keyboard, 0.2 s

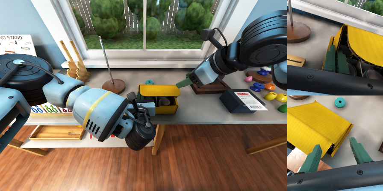R 160 224 302, -34 80 50, 71 -14 69, 61. L -16 320 318, -3 21 98, 100 -5 4, 2. Base. Head 0 46. Camera 422, 0 72 70, 100 0 0

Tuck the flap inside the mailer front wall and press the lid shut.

R> a22 r2 w1 k6 q14 l5 L> x2
